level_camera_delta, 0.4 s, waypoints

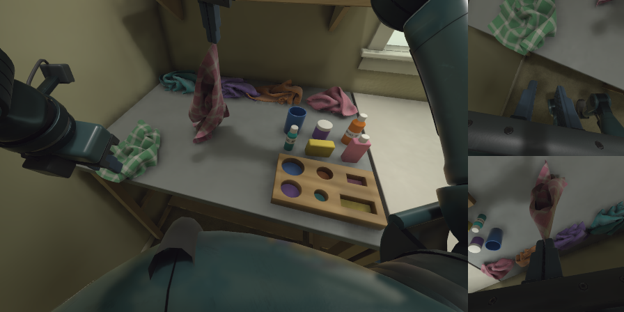R -44 116 450, 4 94 34, -90 -12 43, 1. L -236 258 206, -8 94 33, 99 12 -10, 28. Base. Head -14 48. Camera 1227, 0 75 66, 100 0 0

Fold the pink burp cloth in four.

R499449490501525518499 L500500500 B500500500
